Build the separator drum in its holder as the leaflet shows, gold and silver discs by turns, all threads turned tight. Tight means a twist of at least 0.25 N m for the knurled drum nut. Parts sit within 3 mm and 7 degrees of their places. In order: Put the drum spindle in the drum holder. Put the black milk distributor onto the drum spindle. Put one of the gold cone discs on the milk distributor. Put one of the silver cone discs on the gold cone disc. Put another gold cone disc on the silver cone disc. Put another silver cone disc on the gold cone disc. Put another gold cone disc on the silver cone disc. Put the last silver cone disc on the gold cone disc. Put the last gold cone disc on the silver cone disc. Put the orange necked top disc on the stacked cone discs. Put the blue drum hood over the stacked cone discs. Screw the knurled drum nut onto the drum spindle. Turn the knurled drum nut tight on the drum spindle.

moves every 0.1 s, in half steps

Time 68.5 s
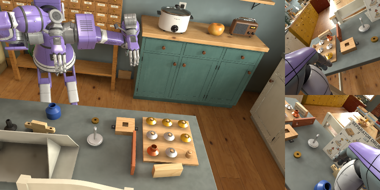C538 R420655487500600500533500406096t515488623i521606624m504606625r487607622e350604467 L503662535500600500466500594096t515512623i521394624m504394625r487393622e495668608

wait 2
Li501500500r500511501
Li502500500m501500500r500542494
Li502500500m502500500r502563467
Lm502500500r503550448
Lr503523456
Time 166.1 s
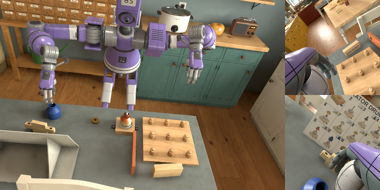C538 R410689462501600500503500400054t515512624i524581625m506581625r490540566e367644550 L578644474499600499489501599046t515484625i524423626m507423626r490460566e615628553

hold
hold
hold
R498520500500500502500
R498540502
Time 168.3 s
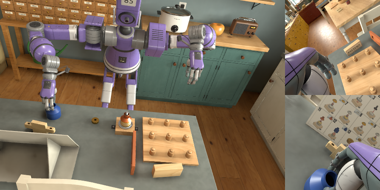C538 R409702463500600500503500400032t515524624i523571625m506570625r490540563e367646550 L578644474500600500488500599046t515484625i524423626m507423626r490460566e615628553

R502472500r500500497
R520458499r500500497
R550452494r500501497e507484464
R576452490e514478442
R588454489e520478431
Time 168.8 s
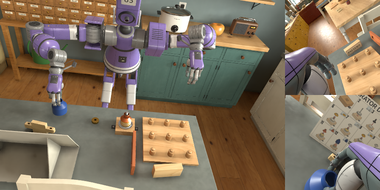C538 R419692461500600500503500400032t515524624i523570625m506570625r490541558e369643544 L578644474500600500488500599046t515484625i524423626m507423626r490460566e616628554

R594460489r500501498e529480423
R594462489e537476421
R596462489e545468419
R594464489r500501499
R594468489
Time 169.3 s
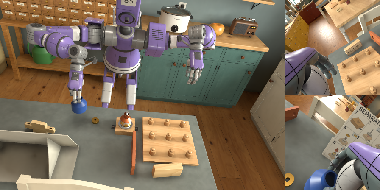C538 R445682458500600500503500400032t515524624i523570625m506570625r490542556e379636523 L578644474500600500488500599046t515484625i524423626m507423626r490460566e615628553

R596468489
R598468487
R596470487
R596470489e578468442
R594470489e582464451
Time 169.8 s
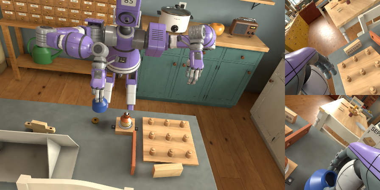C538 R474673455500600500503500400032t515524624i523570625m506570625r490543556e398628504 L578644474500600500488500599046t515484625i524423626m507423626r490460566e615628553

R596472489
R598474489
R600478489
R596482489
R582490491
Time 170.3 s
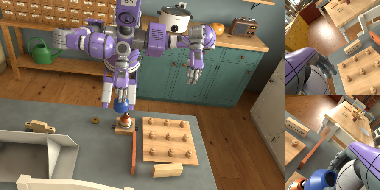C538 R498667452500600500503501400032t515524624i523570625m506570625r490543556e423622493 L578644474500600500488500599046t515484625i524423626m507423626r490460566e615628553

R558500494
R532506497 L500500500
R512504498
hold
hold
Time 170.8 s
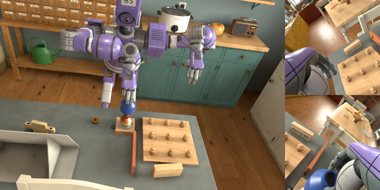C538 R507668451500600500503500400032t515524624i523570625m506570625r490543556e431622491 L578644474500600500488500599046t515484625i524423626m507423626r490460566e615628553

hold
R500516500
R500536498
R498554498
R500560500
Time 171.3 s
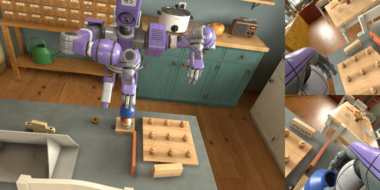C538 R506677451500600500503500400032t515524624i523570625m506570625r490543556e431626490 L578644474500600500488500599046t515484625i524423626m507423626r490460566e615628553

R500564500
R500558500
R500546502
R500530502
R500524500
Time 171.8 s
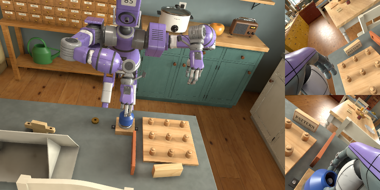C538 R506689451500600500503500400032t515524624i523570625m506570625r490543556e431633489 L578644474500600500488500599046t515484625i524423626m507423626r490460566e615628553

R500522500
R500520500
R500518500
hold
R500502500
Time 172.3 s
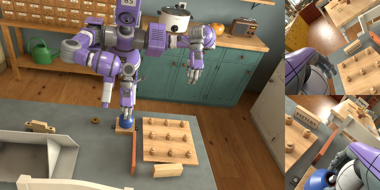C538 R506693451500600500503500400032t515523624i523570625m506570625r490543556e431635488 L578644474500600500488500599046t515484625i524423626m507423626r490460566e615628553

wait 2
Rt500506499i500496499m500497499
Rt501500500i500499500m500499500
Rt500499500i500501500m500501500
Rt500499500i500502500m500502500
Rt500499500i500503500m500503500
Rt500498500i500503500m500503500
Rt500492500i500508500m500508500r500499504
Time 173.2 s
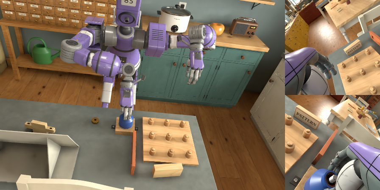C538 R507693451500600500503500400039t515520624i524574626m506574625r490543556e431635488 L578644474500600500488500599046t515484625i524423626m507423626r490460566e615628553

Rt500491500i500509500m500509500r500498506
Rr500497507
Rr500499505
Rr500500504
hold
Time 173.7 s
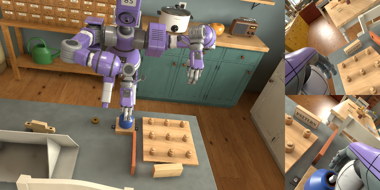C538 R507693451500600500503500400056t515512624i524582625m506582625r490540565e431635488 L578644474500600500488500599046t515484625i524423626m507423626r490460566e615628553

hold
hold
R500486500
R500462500
R484446503
R456444507
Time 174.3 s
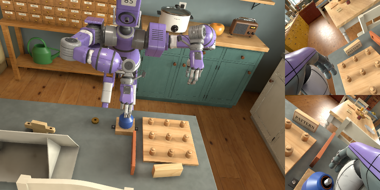C538 R505687451500600500503500400056t515512624i524582625m506582625r490541566e429632489 L578644474500600500488500599046t515484625i524423626m507423626r490460566e615628553

R430470512
R414512513e419500525
R405544515
R409554515
R413560515
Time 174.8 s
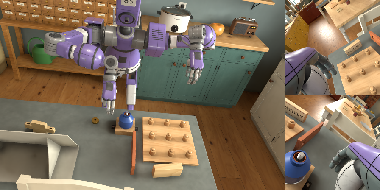C538 R483690455500600500503500400056t515512624i524582625m506582625r490541566e408633497 L578644474500600500488500599046t515484625i524423626m507423626r490460566e615628553

R413564515
R428556512
R448542508
R468526505
R488510502
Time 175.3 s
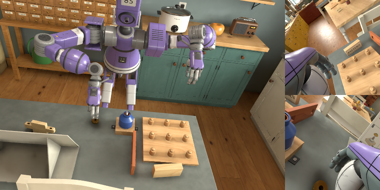C538 R466703458500600500503500400056t515512624i524582625m506582625r490541566e393641506 L578644474500600500488500599046t515484625i524423626m507423626r490460566e615628553

hold
hold
hold
R500518500
R500538502
R500548502
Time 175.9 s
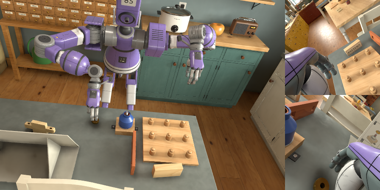C538 R466707458500600500503500400056t515512624i524582625m506582625r490541566e394643505 L578644474500600500488500599046t515484625i524423626m507423626r490460566e615628553

R500548500500500502500e506520494
R500542500e506514494
R500532502500500500500e506512496
R500516502
R500504500
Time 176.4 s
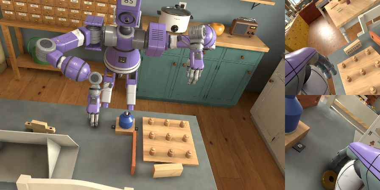C538 R466717458499600500503500400056t515512624i524582625m506582625r490541566e395647504 L578644474500600500488500599046t515484625i524423626m507423626r490460566e615628553

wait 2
Rt500506500i500495500m500495500
Rt500512500i500489500m500489500
Rt500512500i500488500m500488500
Rt500502500i500499500m500499500
Rt500506499i500498499m500498499r500500499
